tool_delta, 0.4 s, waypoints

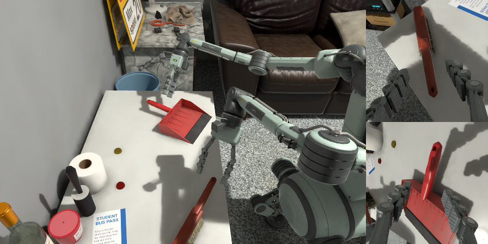R -64 681 967, -32 71 -62, 28 70 66, 56. L 92 652 498, -33 75 -58, -87 0 49, 66. Camera 782, 0 66 75, 100 0 0

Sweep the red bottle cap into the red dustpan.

R504505568499500501500 L477499563501501500500
